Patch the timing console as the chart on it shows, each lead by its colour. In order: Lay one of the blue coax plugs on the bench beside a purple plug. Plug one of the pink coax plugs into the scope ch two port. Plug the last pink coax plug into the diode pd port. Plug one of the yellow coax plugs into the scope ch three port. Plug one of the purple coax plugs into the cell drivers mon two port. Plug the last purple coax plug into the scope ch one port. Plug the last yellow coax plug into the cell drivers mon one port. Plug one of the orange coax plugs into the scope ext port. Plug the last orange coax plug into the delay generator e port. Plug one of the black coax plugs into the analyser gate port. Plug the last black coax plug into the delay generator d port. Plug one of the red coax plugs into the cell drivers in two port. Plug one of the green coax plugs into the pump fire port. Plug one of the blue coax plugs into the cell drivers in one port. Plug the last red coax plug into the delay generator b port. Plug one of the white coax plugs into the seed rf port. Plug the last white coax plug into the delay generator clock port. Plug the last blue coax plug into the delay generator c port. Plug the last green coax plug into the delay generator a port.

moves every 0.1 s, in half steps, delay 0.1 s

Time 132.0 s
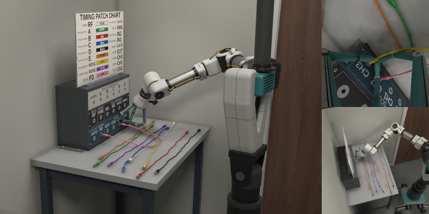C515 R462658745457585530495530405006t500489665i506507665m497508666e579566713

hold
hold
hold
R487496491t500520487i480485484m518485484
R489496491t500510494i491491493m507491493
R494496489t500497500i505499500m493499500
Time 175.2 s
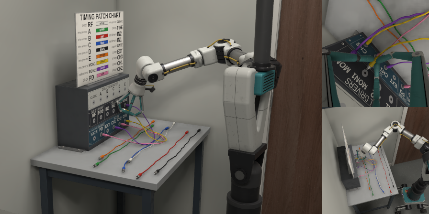C515 R462642733468591526490524404005t500489665i504506665m495507666e575556712

R488496495t500508497i492492492m508489492
R487496497t500508497i493493493m507490493
R490494496i495494496m506491494
R491492498t500508497m505491495
R493490499i496494496
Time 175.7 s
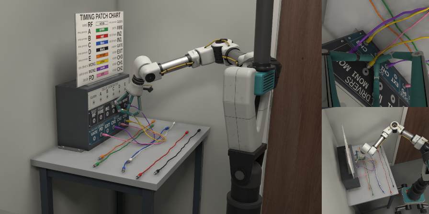C515 R459642732468591526489523403006t500488667i504506665m495507665e572556711

R494486500m504491495
R499484502502500501500
R499480502502500504500
R500476500503500505500i496495497m503492496
R498476496
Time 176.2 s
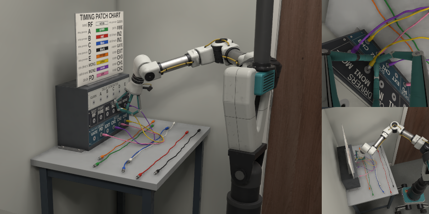C515 R459641733468591526489524404006t500487668i505505665m496507666e573556711

R496478489503498503500m502491496
R495482488503494503500
R493486486506490502500
R492490488509488505500
R491494489509488508500
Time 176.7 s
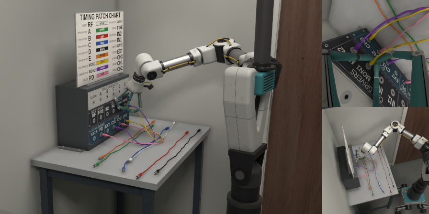C515 R459638732465590527491526404006t500487668i506504665m496506666e575555712

R494496492508492509500
R494496495503494508500t500509495i496496498m502492497
R494496495t500511494i495495497m505494496
hold
hold
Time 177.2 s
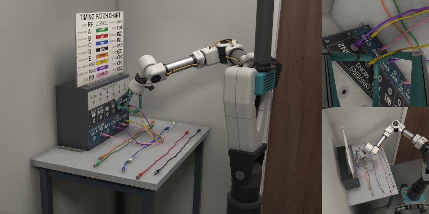C515 R458637731459586529495529405006t500487668i505505665m495506665e578556712

R492498493t500513492i492493495m508492494
R489500491t500520487i484489489m516488488
R487500491t500525482i479485483m521484482
R484500494i479485483
R483498496t500523484
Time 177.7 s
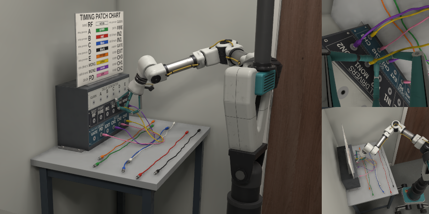C515 R457638731459586529494529405005t500489666i504506665m495507665e577557712

R481496497
R480496499
R479496500
hold
R480496499
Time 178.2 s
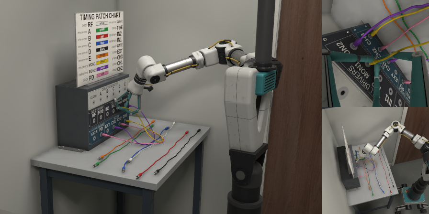C515 R456638731458586529494529405005t500491664i504507664m495508665e576557712

R484496497
R486494495501500498500
hold
hold
hold
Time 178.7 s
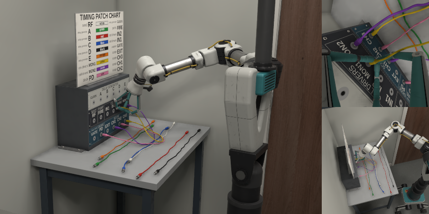C515 R456638732458586529495530405005t500491664i504507665m496508665e575557712

R490494494t500519489i481485485m519485485
R492494493t500508496i492491494m508491494
R497494492t500496502i506499501m494499501
R501494490t500492503i511502502m489502502
R506492490498502499500t500492504i513503503m487502503
R513488488t500494502i510503502m486502503e514490502
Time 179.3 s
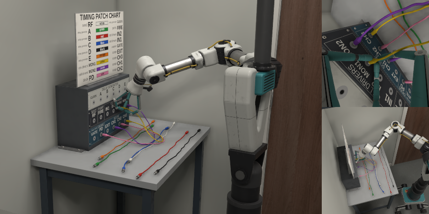C515 R456638731458586529495530405015t500484667i512507666m492508665e576557712

R519478485496508499500t500499501i503501501m488501503
R527468481491514498500i499500500m491500502
R535454478482522493500
R547442480475530489500t500501499m502500500
R557440486472538489500m505500499
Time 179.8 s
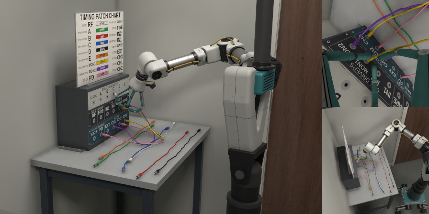C515 R461633728462589527487524404028t500481668i516509668m478509668e579554713

R568452498474546488500m505500499
R573476516478556489500
R577496533482562490500e524492503
R573512545488566492500e521498503
R566518552490568494500e511502502
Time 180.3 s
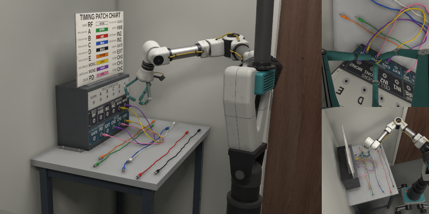C515 R476627730478595522453510412024t500482667i516509668m484510668e584550713

R555518559491570495500e504506501
R544520562491570495500e487508499
R534520567490568496500e483508498
R530520569491568498500
R527520569490568499500
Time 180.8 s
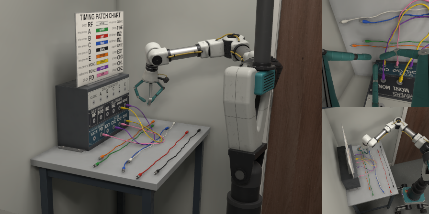C515 R488632743492597522417506445024t500482667i516509668m484510668e584550713

R526520570492568501500
R522518572490568502500
R518520574492568503500
R512520577492568503500
R508520579492570503500e429522484
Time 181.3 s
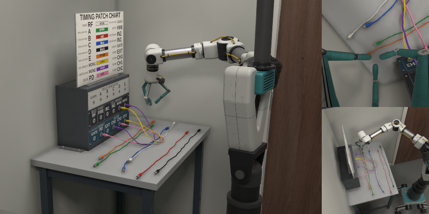C515 R493637759501599516400503491024t500482667i516509668m484510668e578553712

R501518581492570506500e416526477
R498518578495566506500e402532470
R498510554498546506500e423526476
hold
R503498505
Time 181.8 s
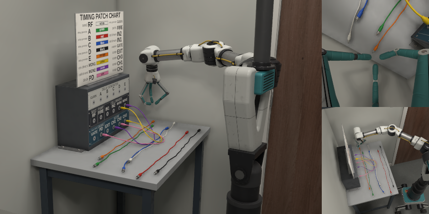C515 R493641774504600509406500535024t500482667i516509668m484510668e562558708

hold
hold
hold
hold
R502496494500500500500
hold
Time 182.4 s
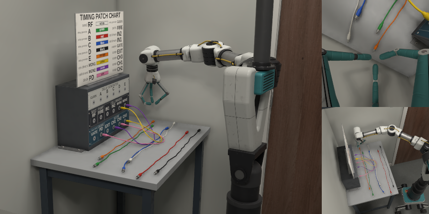C515 R493641775504599510407500536024t500482667i516509668m484510668e562558708

R504496493
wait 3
R501496496
hold
R501508496499500502500
R500530497497498503500
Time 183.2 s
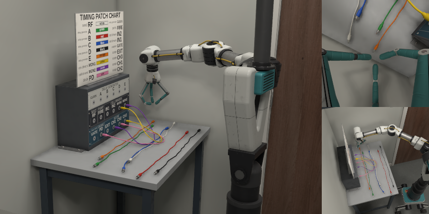C515 R493641774504599510407500536024t500482667i516509668m484510668e562558708

R498552496495498506500
R497564497493496508500
R497566497492496509500
R497566497492496509500
R498564496493496508500
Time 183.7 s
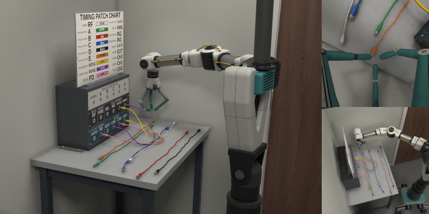C515 R492651774500600506406498535024t500482667i516509668m484510668e560564707

R498560496496498507500
R500550494
R502540494502500504500
R504528493
R502520494
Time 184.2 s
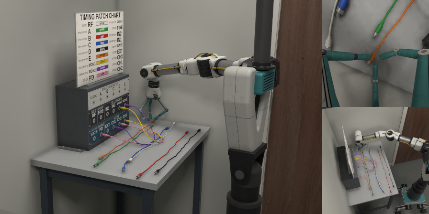C515 R491664775495600502406495533024t500482667i516509668m484510668e557572705

R502510494502500501500
R502504494
hold
hold
hold
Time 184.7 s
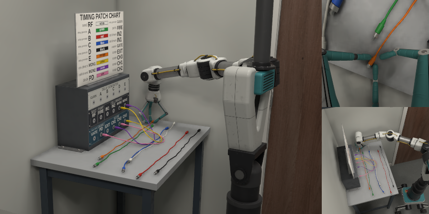C515 R491668775494600503406494533024t500482667i516509668m484510668e557574705

hold
Rt500505500i496497500m504497500
hold
Rt500505500i496498500m504498500
Rt500499500i495498500m501500500
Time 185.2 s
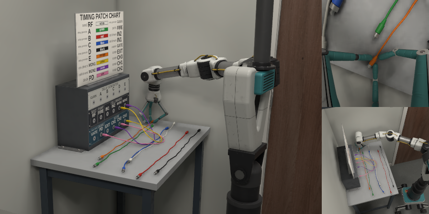C515 R491668775494600503406494533017t500486667i513507668m487508668e557574705

Rt500499500i495498500
Rt500503498i498498498m503497498
Rt500508496i497497496m507496496
Rt500510495i495496495m509494495
Ri493495496m508494495
